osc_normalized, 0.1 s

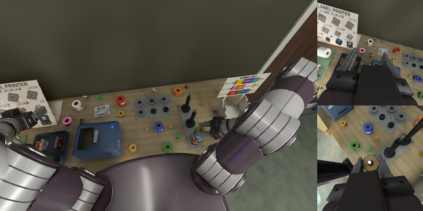R 282 -275 179, 33 58 -74, 87 -50 0, 43. L 385 431 377, 79 8 -61, 9 -100 0, 72. Base. Camera 9 -11 902, 53 -9 -85, -16 -99 0

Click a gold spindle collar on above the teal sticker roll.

[-0.002, 0.003, -0.024, 0.000, 0.000, 0.000, 0.37, -0.003, 0.003, 0.000, 0.000, 0.000, 0.000, -0.53, 0.000, 0.000, 0.000]
